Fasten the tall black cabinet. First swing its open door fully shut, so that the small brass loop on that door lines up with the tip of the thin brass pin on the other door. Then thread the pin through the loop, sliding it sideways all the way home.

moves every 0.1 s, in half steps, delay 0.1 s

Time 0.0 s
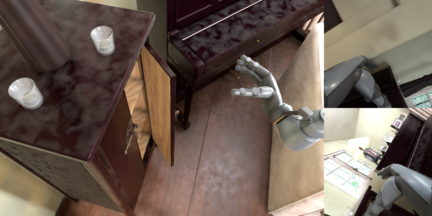C559 R553637360407485534534500594096t517487622i529606624m506607625r482607621e674657329 L494647236466485593593483531096t517513622i529394624m506393625r482393621e548704132

hold
R499502502
R494508505499500494500
R483518509501498486500e495502504
R473530515504496475500e488512509
R463542519507492468500e485514513
R455556523508490460500e479512517
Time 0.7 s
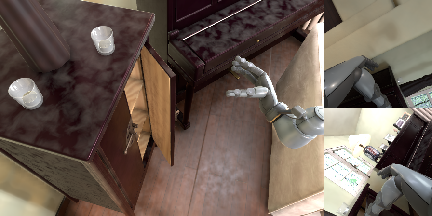C559 R550641361405494532532496595096t517487622i529606624m506607625r482607621e672658331 L494647236466485593593483531096t517513622i529394624m506393625r482393621e548704132

R448568525510486455500e475512519
R445576526515484448500e470512520 Le499502502
R443582525518480443500e467510520
R446588524521476443500e465510519
R449590524524474445500e465508519 Le499502502
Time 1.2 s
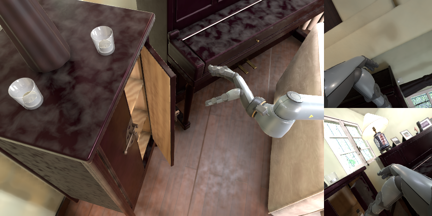C559 R536661368408533521512474596096t517487622i529606623m506607625r482607621e665661336 L494647236466485593593483532096t517513622i529394624m506393625r482393621e548704132

R453590525529472446500e463506519 Le499502502
R459584527532472449500e464500518
R470580530534474453500e468498516
R477570530534474458500e470498512 Le502500501
R484560531534476463500e474496511
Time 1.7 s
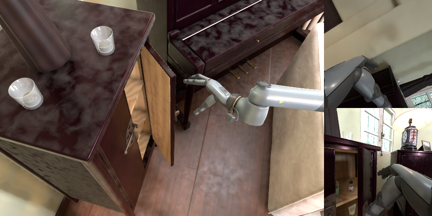C559 R525686374429569514472453584096t517487622i529606623m506607625r482607621e655661341 L494647237466485593593483531096t517513622i529394624m506393625r482393621e547705132

R490552530530480468500e477496510
R494540528525484474500e481496508
R496528525520486480500e487498507
R498520519515490487500e488496506
R500512510509496492500e492496504
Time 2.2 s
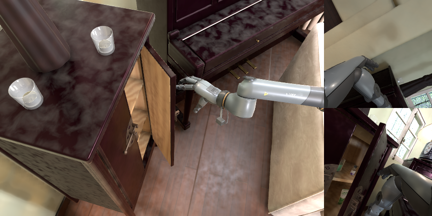C559 R522699382447582523444446562096t517487622i529606623m506607625r482607621e649660343 L494647237466485593593483531096t517513622i529394624m506393625r482393621e548704132

R500504503e498502503
hold
R502500501500500500500
hold
R498500499
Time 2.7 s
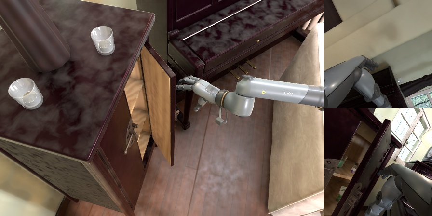C559 R522701384449583525440446559096t517487622i529606623m506607625r482607621e648660343 L494647236466485593593483531096t517513622i529394624m506393625r482393621e548704132

R496500492
R489504484503498500500
R476508472504496501500
R465510460506494499500
R453512456505494496500
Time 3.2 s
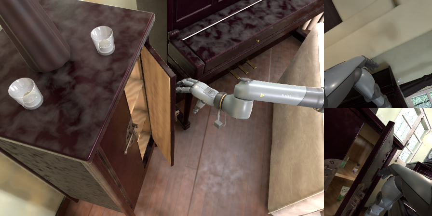C559 R520702381449582526440445557096t517487622i529606623m506607625r482607621e646662344 L494647236466485593593483531096t517513622i529394624m506393625r482393621e548704132

R442512458507494498500
R432510463507494498500
R429510471507492498500
R426508481507492498500
R426506488507492498500
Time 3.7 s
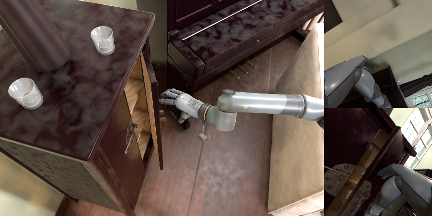C559 R504705371449582528435443550096t517487622i529606623m506607625r482607621e633671346 L494647236466485593593483532096t517513622i529394624m506393625r482393621e548704132

R430504496507494498500
R436504504504494498500
R452502506504496498500
R468500506503496500500
R481500505
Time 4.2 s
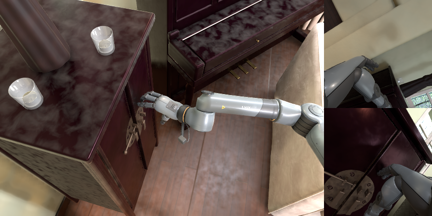C559 R486706370450582529431442544096t517487622i529606624m506607625r482607621e617678345 L494647236466485593593483532096t517513622i529394624m506393625r482393621e548704132

R488500503
R493498502502500501500
Ri500503499
hold
R498502503i501505498
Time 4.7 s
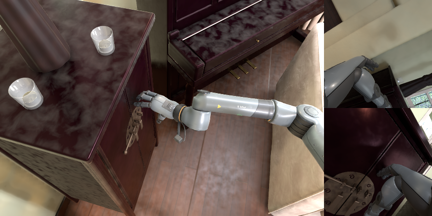C559 R483706370449581529431441542096t517487622i529603625m506607625r482607621e614678345 L494647237466485593594483531096t517513622i529394624m506393625r482393621e548704132

R499502502i501506498
R506502492500496497500
R513502480501492498500i501507497e520496503
R517502452502486501500e526500502
R516504424500480503500i500499500e529500502
R506506406502476501500e516504499
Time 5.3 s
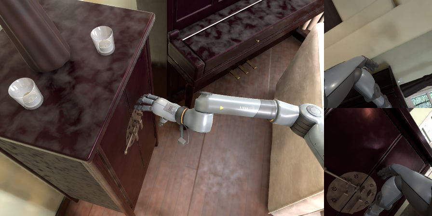C559 R485707365447581527429441537096t517487622i529607623m506607625r482607621e618678345 L494647236466485593593483531096t517513622i529394624m506393625r482393621e548705132

R494510397502476501500i500501500e502512497
R483514394500476503500 L498500499
R476518396502476504500
R471524400503474502500
R467532404502474501500
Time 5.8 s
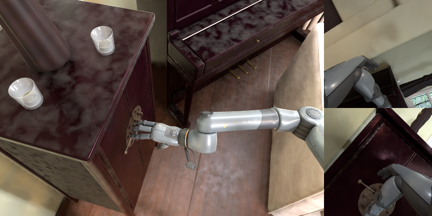C559 R483709338440579516424438520096t517487622i529606624m506607625r482607621e618682344 L494647236466485593593483531096t517513622i529394624m506393625r482393621e548704132

R463546416500474503500
R461560430500476503500
R466564456500486503500
R472562484e478552470
R486550502e490540477 L502500501
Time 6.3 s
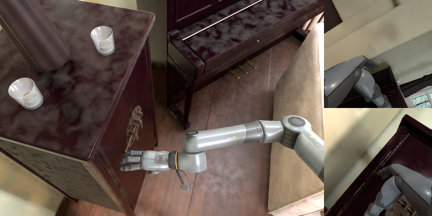C559 R473722317437577504423437503096t517487622i529606623m506607625r482607621e608690339 L494647236466485593593483531096t517513622i529394624m506393625r482393621e548704132

R495534509e497520488
R503518520e503500500
R506508528e504488508
R510500536e509478515
R511500541e509472517
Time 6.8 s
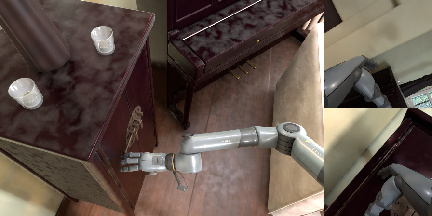C559 R472731320436577504423436503096t517487622i529606623m506607625r482607621e607694337 L494647236466485593593483531096t517513622i529394624m506393625r482393621e548704132

R513500553e509468517
R513500558e508468516
R515500562e511468516
R516500561e509470515
R515500559e506470512
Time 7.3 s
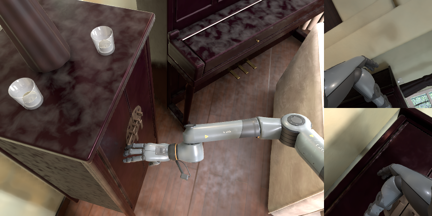C559 R474731330436577504423436501096t517487622i529606623m506607625r482606621e608685341 L494647236466485593593483531096t517513622i529394624m506393625r482393621e548704132

R514500557r500501500e507470510
R512500547497504500500e501478508
R508500539e504484505
Rr500501499e503494502
R506500532
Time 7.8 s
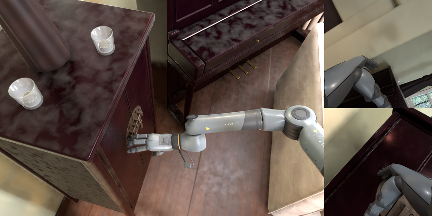C559 R477731338436577502423436499096t517487622i529606623m506607625r482606622e608678344 L494647236466485593593483531096t517513622i529394624m506393625r482393621e548704132

hold
hold
R503498520
R504498508
R520492487
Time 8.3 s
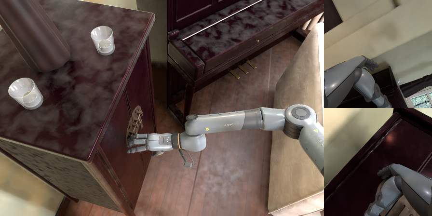C559 R477731338436577503423436499096t517487622i529606623m506607625r482607621e608677344 L493647236466485593593483531096t517513622i529394624m506393625r482393621e548704132

R543484470e558538497
R570478471e582532498
R585476481r500499501e592514498
R583476493e588494499
R574480501e574482498
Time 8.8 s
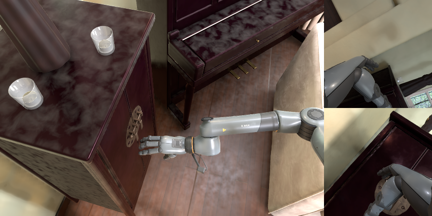C559 R491727334436577504423436503096t517487622i529606623m506607625r482608621e625682344 L494647237466485593594483531096t517513622i529394624m506393625r482393621e548704132

R553486503e551480499
R533490503500498500500e530482500
R516496502
hold
hold
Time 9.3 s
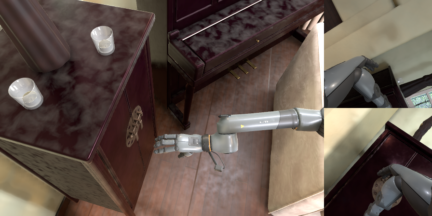C559 R504723335436577504423436502096t517487622i529606623m506607625r482607621e637678344 L494647236466485593593483532096t517513622i529394624m506393625r482393621e548705132

R503500502
hold
hold
R498500499 L500500500
hold
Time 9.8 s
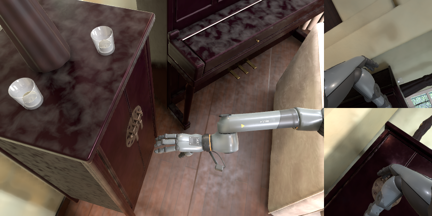C559 R504723335436577504423436502096t517487622i529606623m506607625r482607621e638678344 L494647236466485593593483531096t517513622i529394623m506393625r482393621e548705132

R500500500
hold
hold
hold
hold
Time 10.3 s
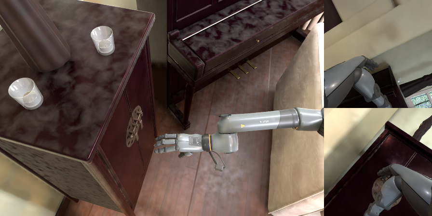C559 R504723335436577504423436503096t517487622i529606623m506607625r482607621e638678344 L494647236466485593593483531096t517513622i529394624m506393625r482393621e548705132

hold
hold
hold
hold
hold
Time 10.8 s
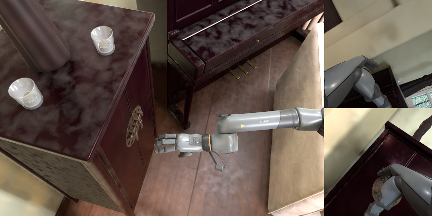C559 R504723335436577504423436503096t517487622i529606623m506607625r482607621e638678344 L494647236466485593593483531096t517513622i529394623m506393625r482393621e548705132

done
